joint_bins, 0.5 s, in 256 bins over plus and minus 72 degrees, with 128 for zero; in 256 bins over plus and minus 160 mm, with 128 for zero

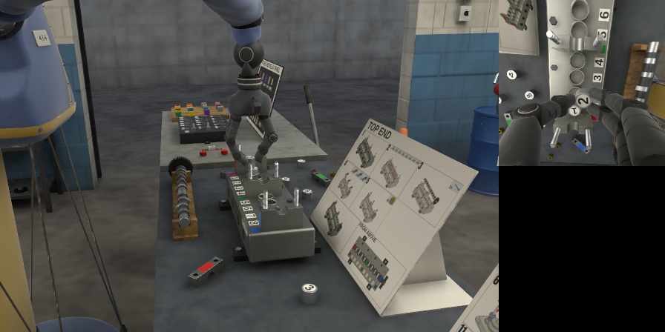R joints 106 40 -115 115 -72 5 -20, 688 -201 164, 0 0 -100, -100 -6 0, 19, tips 0 -22 176, 15 20 178, -15 19 178. Torso joints 745. Base. Camera 561 -1335 513, 10 94 -31, 99 -11 -2

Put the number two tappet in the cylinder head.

125 125 128 124 129 127 127 8 128 128 128 128 128 128 128 128 128 128 128 128 128
